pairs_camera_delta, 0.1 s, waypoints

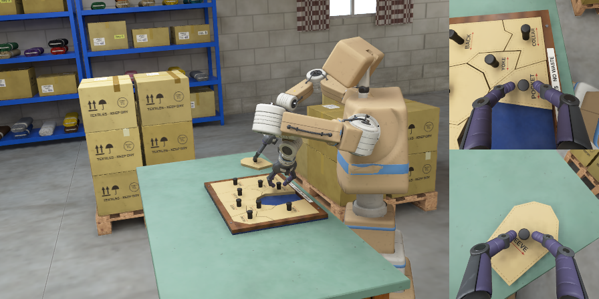R 150 35 2182, -49 78 40, 29 -28 91, 25, tips 0 -21 146, 0 21 146. L 215 135 1808, -8 64 76, 98 -10 19, 30, tips 0 24 146, 0 -23 147. Base. Camera 1508, -7 -96 -28

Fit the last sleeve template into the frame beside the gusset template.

R: position x=+0 y=+6 z=+2 rotation rx=+0.0 ry=+0.4 rz=+0.1 grip=-11 thumb thumb_x=+0 thumb_y=+6 thumb_z=+0 index index_x=+0 index_y=-6 index_z=+0 | L: position x=-1 y=-30 z=-9 rotation rx=+0.4 ry=+0.0 rz=-0.8 grip=+1 thumb thumb_x=+0 thumb_y=+1 thumb_z=+0 index index_x=+0 index_y=-1 index_z=+0 | base forward=+0 left=-1 turn_left=+0.0
